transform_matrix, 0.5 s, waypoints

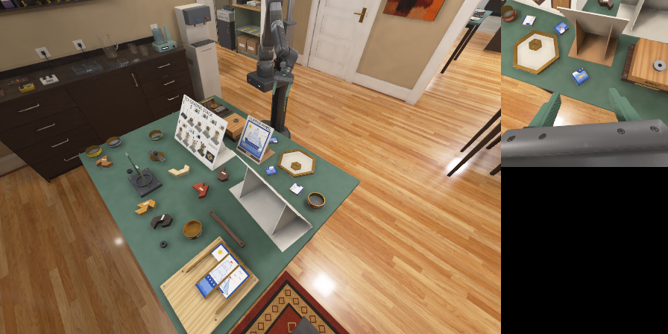R 386 540 1084, 54 30 -79, 49 -87 0, 74. Base. Camera 1248 1403 1728, -40 -55 -73, -80 60 -1
matrix: 0.684 0.494 0.537 0.386 0.389 -0.869 0.305 0.540 0.618 0.000 -0.786 1.084; gripper: 0.074
base: 0.000 0.000 0.000

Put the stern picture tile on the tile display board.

matrix: 0.684 0.494 0.537 0.386 0.389 -0.870 0.305 0.540 0.617 0.000 -0.787 1.084
base: -0.021 0.162 -0.088
